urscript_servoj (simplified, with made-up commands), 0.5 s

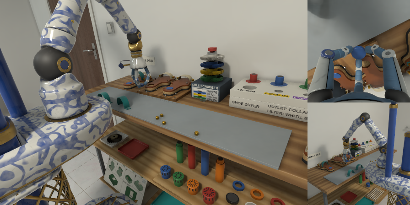R joints -13 32 -4 109 4 40 -23, 494 79 72, 0 0 -100, 86 50 0, 35, tips 0 -25 146, 22 13 146, -22 13 146. Torso joints 541. Base. Camera -159 -640 370, 66 64 -40, 66 -74 -10
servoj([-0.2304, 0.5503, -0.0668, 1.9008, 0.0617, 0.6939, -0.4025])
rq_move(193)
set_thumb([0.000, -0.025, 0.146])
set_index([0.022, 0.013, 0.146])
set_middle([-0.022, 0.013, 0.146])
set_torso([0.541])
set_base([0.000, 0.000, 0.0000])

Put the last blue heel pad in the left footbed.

servoj([-0.1788, 0.6918, -0.0663, 1.6371, 0.0590, 0.8125, -0.4405])
rq_move(220)
set_thumb([0.000, -0.023, 0.146])
set_index([0.019, 0.011, 0.145])
set_middle([-0.019, 0.012, 0.145])
